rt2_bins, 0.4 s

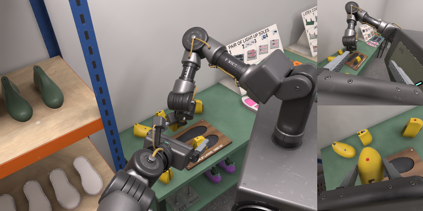R 500 -351 127, 44 -41 -80, -67 -74 0, 66. L 297 42 474, -10 -94 -33, -99 14 -8, 110. Base. Camera 97 551 1019, 36 -69 -62, -91 -41 -8

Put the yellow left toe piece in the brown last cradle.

0 116 114 128 128 127 70 131 128 128 128 128 128 128 0 128 128 128
